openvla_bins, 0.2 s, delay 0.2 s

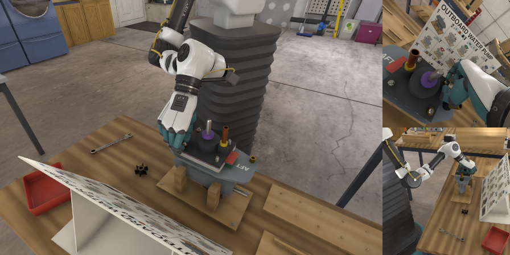R -21 50 544, -1 79 61, -39 56 -73, 8, tips 17 30 106, 19 62 107, 6 44 73, -10 40 65, -21 39 59. Base. Camera 562, 1 -79 -61

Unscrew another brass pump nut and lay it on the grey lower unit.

127 128 128 128 128 128 3 128 128 128 128 129 128 128 128 128 128 128 128 128 128 128 128 128 128
